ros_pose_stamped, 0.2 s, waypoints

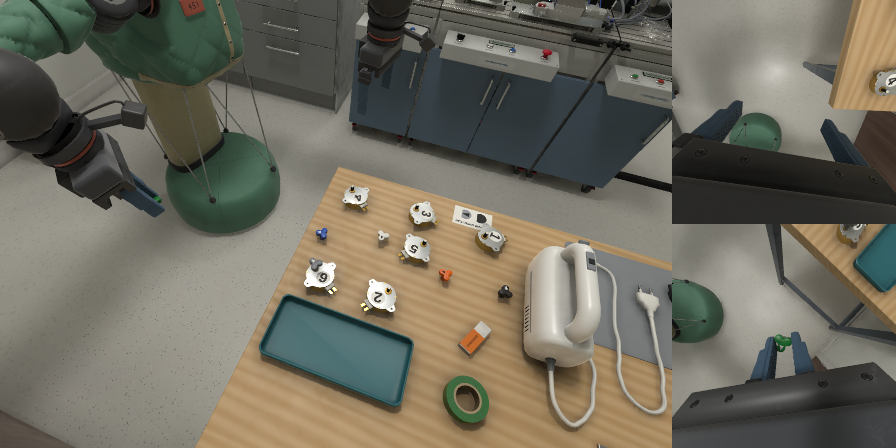R 621 -611 150, 18 26 -95, 89 -44 4, 21. L 767 -124 125, 0 0 -100, 0 -100 0, 110. Camera 1015 -765 560, -26 53 -81, 86 50 5
right_pose: {position: {x: 0.6212, y: -0.6108, z: 0.1498}, orientation: {x: -0.837, y: -0.523, z: -0.146, w: 0.065}}
right_gripper: {position: 0.0211}
left_pose: {position: {x: 0.7670, y: -0.1241, z: 0.1249}, orientation: {x: -1.000, y: 0.000, z: 0.001, w: 0.001}}
left_gripper: {position: 0.1100}

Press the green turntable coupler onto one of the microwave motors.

right_pose: {position: {x: 0.6253, y: -0.5987, z: 0.1501}, orientation: {x: -0.839, y: -0.520, z: -0.149, w: 0.063}}
right_gripper: {position: 0.0005}
left_pose: {position: {x: 0.7668, y: -0.1237, z: 0.1247}, orientation: {x: -1.000, y: 0.000, z: 0.000, w: 0.001}}
